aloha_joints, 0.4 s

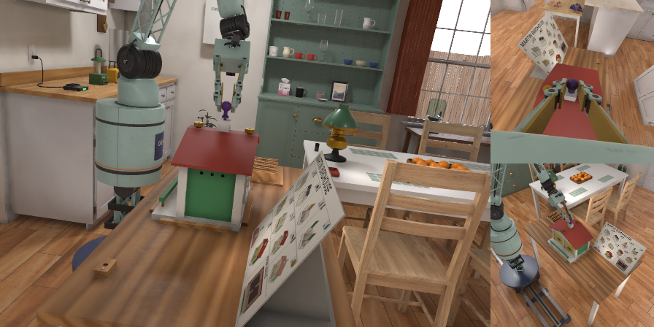R joints 28 20 140 -104 39 155, 467 -467 330, 7 -73 -68, -100 -7 -3, 30. Torso joints 163. Base. Camera 597 -1664 496, -4 96 -28, 99 8 11
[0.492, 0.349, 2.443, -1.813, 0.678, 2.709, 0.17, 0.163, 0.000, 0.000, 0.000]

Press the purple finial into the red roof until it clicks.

[0.492, 0.365, 2.449, -1.842, 0.683, 2.745, 0.00, 0.163, 0.000, 0.000, 0.000]
